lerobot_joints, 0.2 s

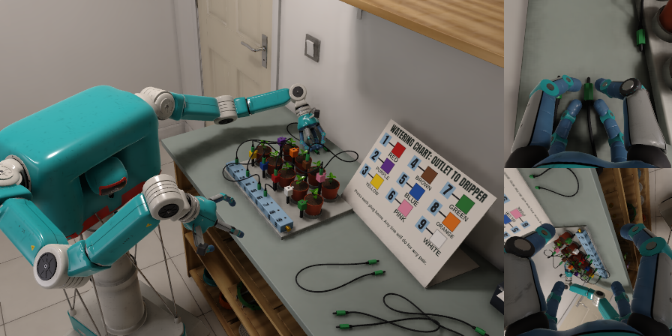R joints 78 26 -23 75 80 -94 -124, 563 -37 248, 13 63 -76, -99 6 -12, 100, tips 0 -57 124, 57 0 123, 0 57 123, -57 0 123. L joints 10 61 32 59 85 -85 70, 426 691 22, 61 -33 -72, 12 -86 50, 28, tips 0 21 123, 20 0 123, 0 -21 123, -20 0 123. Torso joints 367. Base. Camera 1094 -652 1003, -47 66 -59, 81 58 0
{"right_j1.pos": 78.3, "right_j2.pos": 26.3, "right_j3.pos": -23.4, "right_j4.pos": 75.5, "right_j5.pos": 80.4, "right_j6.pos": -93.6, "right_j7.pos": -123.9, "right_grip.pos": 79, "right_thumb_x.pos": 0.0, "right_thumb_y.pos": -57.0, "right_thumb_z.pos": 123.5, "right_index_x.pos": 56.6, "right_index_y.pos": 0.0, "right_index_z.pos": 123.4, "right_middle_x.pos": 0.0, "right_middle_y.pos": 56.6, "right_middle_z.pos": 123.4, "right_ring_x.pos": -56.6, "right_ring_y.pos": 0.0, "right_ring_z.pos": 123.4, "left_j1.pos": 10.2, "left_j2.pos": 61.1, "left_j3.pos": 31.8, "left_j4.pos": 58.8, "left_j5.pos": 85.2, "left_j6.pos": -85.3, "left_j7.pos": 70.0, "left_grip.pos": 22, "left_thumb_x.pos": 0.0, "left_thumb_y.pos": 20.5, "left_thumb_z.pos": 122.9, "left_index_x.pos": 20.0, "left_index_y.pos": 0.0, "left_index_z.pos": 123.1, "left_middle_x.pos": 0.0, "left_middle_y.pos": -20.6, "left_middle_z.pos": 123.1, "left_ring_x.pos": -20.0, "left_ring_y.pos": 0.0, "left_ring_z.pos": 123.3, "t1.pos": 366.7, "forward.pos": 0.0, "left.pos": 0.0, "turn_left.pos": 0.0}

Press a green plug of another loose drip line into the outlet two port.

{"right_j1.pos": 78.3, "right_j2.pos": 26.3, "right_j3.pos": -23.4, "right_j4.pos": 75.5, "right_j5.pos": 80.4, "right_j6.pos": -93.6, "right_j7.pos": -123.9, "right_grip.pos": 80, "right_thumb_x.pos": 0.0, "right_thumb_y.pos": -57.1, "right_thumb_z.pos": 123.5, "right_index_x.pos": 56.9, "right_index_y.pos": 0.0, "right_index_z.pos": 123.4, "right_middle_x.pos": 0.0, "right_middle_y.pos": 56.9, "right_middle_z.pos": 123.4, "right_ring_x.pos": -56.9, "right_ring_y.pos": 0.0, "right_ring_z.pos": 123.4, "left_j1.pos": 10.2, "left_j2.pos": 60.7, "left_j3.pos": 31.7, "left_j4.pos": 58.4, "left_j5.pos": 85.0, "left_j6.pos": -85.0, "left_j7.pos": 69.4, "left_grip.pos": 11, "left_thumb_x.pos": 0.0, "left_thumb_y.pos": 17.5, "left_thumb_z.pos": 121.9, "left_index_x.pos": 15.0, "left_index_y.pos": 0.0, "left_index_z.pos": 121.1, "left_middle_x.pos": 0.0, "left_middle_y.pos": -14.6, "left_middle_z.pos": 121.1, "left_ring_x.pos": -14.0, "left_ring_y.pos": 0.0, "left_ring_z.pos": 121.3, "t1.pos": 366.7, "forward.pos": 0.1, "left.pos": 0.1, "turn_left.pos": 0.0}
